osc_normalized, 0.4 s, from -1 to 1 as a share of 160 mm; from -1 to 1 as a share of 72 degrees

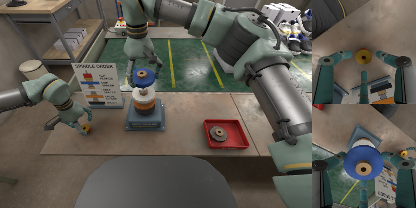R 511 56 1061, 0 0 -100, -1 100 0, 92, tips 0 -56 147, 47 26 147, -46 26 147. L 425 342 840, 0 0 -100, -1 100 0, 66, tips 0 41 147, 36 -21 147, -35 -20 146. Base. Head 0 50. Camera 103 3 1384, 64 0 -77, 0 -100 0

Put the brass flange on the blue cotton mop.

[-0.003, 0.002, -0.059, 0.000, 0.000, 0.000, -0.09, 0.000, 0.000, 0.000, 0.000, 0.000, 0.000, 0.000, 0.000, 0.000, 0.000, 0.000, 0.000, 0.000, 0.000, 0.000, 0.08, 0.000, 0.000, 0.000, 0.000, 0.000, 0.000, 0.000, 0.000, 0.000, 0.000, 0.000, 0.000, 0.000, 0.000]
